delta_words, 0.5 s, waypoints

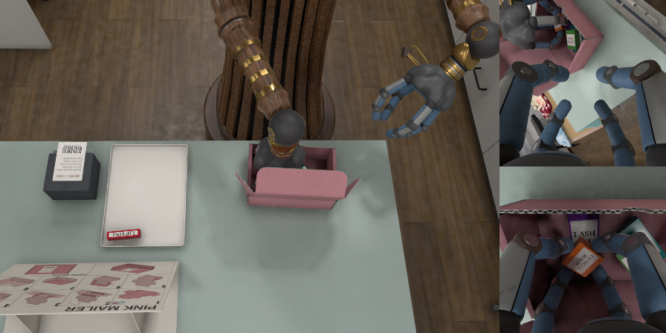R 113 1163 476, 0 100 0, 68 0 -74, 41, tips 0 -31 178, 31 0 178, 0 30 178, -30 0 178. L 392 1006 562, -60 71 -38, 5 50 87, 60, tips 0 40 179, 40 0 179, 0 -40 179, -40 0 179. Base. Camera 2040, 3 92 40, 100 -4 0

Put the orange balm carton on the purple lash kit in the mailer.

R away 1 open 14t500491500i509500500m500510500r490500500 L right 0 open 1t500501500i501500500m499500500r500500501 B500500500
